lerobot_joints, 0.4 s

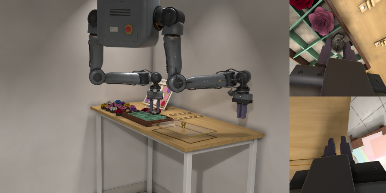R joints -6 2 54 102 30 -102 -68, 201 -590 886, 0 0 -100, -28 -96 0, 16. L joints -5 5 -48 101 -2 -94 68, 271 -16 838, 0 0 -100, 30 -95 0, 31. Torso joints 553. Base. Camera -1684 -1130 1299, 84 51 -16, 52 -85 1
{"right_j1.pos": -5.7, "right_j2.pos": 2.2, "right_j3.pos": 54.5, "right_j4.pos": 102.0, "right_j5.pos": 30.5, "right_j6.pos": -101.9, "right_j7.pos": -68.0, "right_grip.pos": 17, "left_j1.pos": -5.0, "left_j2.pos": 5.4, "left_j3.pos": -47.8, "left_j4.pos": 100.9, "left_j5.pos": -2.3, "left_j6.pos": -93.6, "left_j7.pos": 68.0, "left_grip.pos": 33, "t1.pos": 553.3, "forward.pos": 0.0, "left.pos": 0.0, "turn_left.pos": 0.0}

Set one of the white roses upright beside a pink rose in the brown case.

{"right_j1.pos": -5.6, "right_j2.pos": 2.3, "right_j3.pos": 54.5, "right_j4.pos": 102.0, "right_j5.pos": 30.5, "right_j6.pos": -102.0, "right_j7.pos": -68.0, "right_grip.pos": 17, "left_j1.pos": -4.7, "left_j2.pos": 5.3, "left_j3.pos": -48.0, "left_j4.pos": 98.8, "left_j5.pos": -2.2, "left_j6.pos": -91.7, "left_j7.pos": 68.1, "left_grip.pos": 64, "t1.pos": 553.2, "forward.pos": 0.0, "left.pos": -0.1, "turn_left.pos": 0.0}
